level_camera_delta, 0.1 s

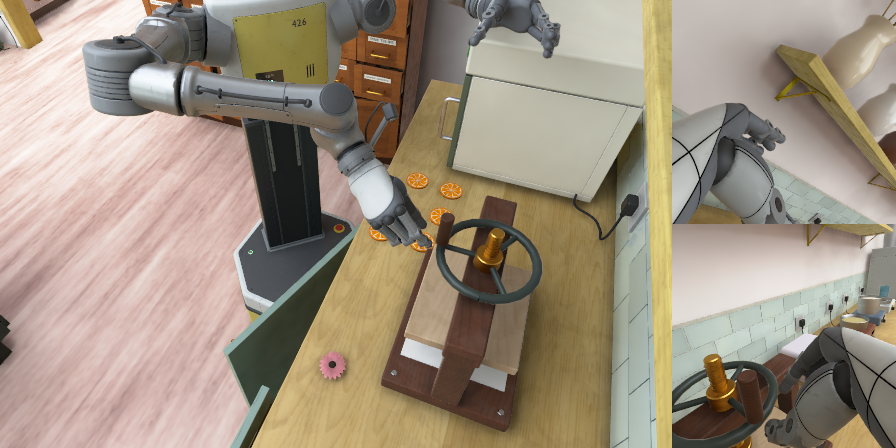R 133 599 499, 66 74 -12, 0 -16 -99, 19, tips 14 26 134, 17 74 135, 7 47 80, -11 43 72. L 293 404 768, -30 9 -95, -94 11 31, 104, tips 9 10 133, 25 -112 135, 6 -113 135, -11 -113 131. Camera 1801, -1 76 65, 100 2 0

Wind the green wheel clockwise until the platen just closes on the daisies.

R528497498499499500495t500502500i500499500m500499500r500500499 L502501500
